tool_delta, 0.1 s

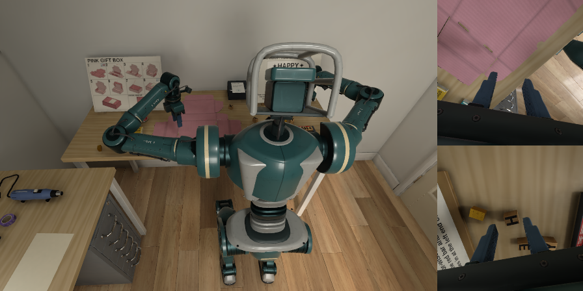R 468 747 1013, -1 100 1, 15 1 -99, 42. L -198 659 783, -1 100 0, 53 0 -85, 42. Base. Camera 801, -1 72 69, 100 1 0

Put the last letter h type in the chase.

R500501504500501499500 L500500500 B500500500
